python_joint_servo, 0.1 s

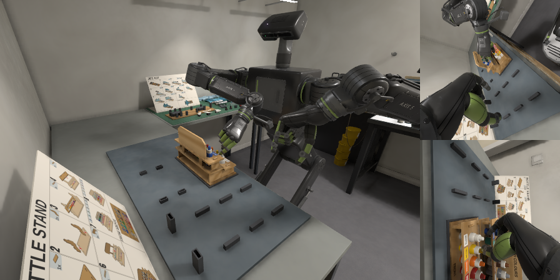R joints 101 1 -104 116 48 -94 67, 406 53 918, 38 -45 -81, 76 65 1, 14, tips 16 26 125, 16 68 126, 7 44 65, -10 42 57, -22 41 52. L joints 78 85 -59 110 119 -71 -72, 417 328 1024, 42 0 -91, -1 100 0, 39, tips 15 -9 125, 15 -84 125, 6 -43 74, -10 -40 66, -21 -39 59. Torso joints 359. Base. Camera 850 588 1283, -53 -74 -42, -81 59 -1
right.servo_j([1.762, 0.010, -1.824, 2.032, 0.836, -1.643, 1.170])
right.gripper.move(0.014)
right.move_thumb(0.016, 0.026, 0.125)
right.move_index(0.016, 0.068, 0.126)
right.move_middle(0.007, 0.044, 0.065)
right.move_ring(-0.010, 0.042, 0.057)
right.move_little(-0.022, 0.041, 0.052)
left.servo_j([1.358, 1.479, -1.030, 1.925, 2.086, -1.244, -1.254])
left.gripper.move(0.039)
left.move_thumb(0.015, -0.009, 0.125)
left.move_index(0.015, -0.084, 0.125)
left.move_middle(0.006, -0.043, 0.074)
left.move_ring(-0.010, -0.040, 0.066)
left.move_little(-0.021, -0.039, 0.059)
torso.move(0.359)
base.move(0.000, 0.000, 0.000)

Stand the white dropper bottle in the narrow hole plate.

right.servo_j([1.843, 0.120, -1.756, 2.109, 0.913, -1.597, 1.079])
right.gripper.move(0.038)
right.move_thumb(0.015, 0.010, 0.125)
right.move_index(0.015, 0.084, 0.126)
right.move_middle(0.006, 0.043, 0.071)
right.move_ring(-0.010, 0.041, 0.062)
right.move_little(-0.022, 0.040, 0.055)
left.servo_j([1.360, 1.478, -1.029, 1.926, 2.084, -1.245, -1.251])
left.gripper.move(0.040)
left.move_thumb(0.016, -0.010, 0.124)
left.move_index(0.015, -0.085, 0.125)
left.move_little(-0.022, -0.040, 0.059)
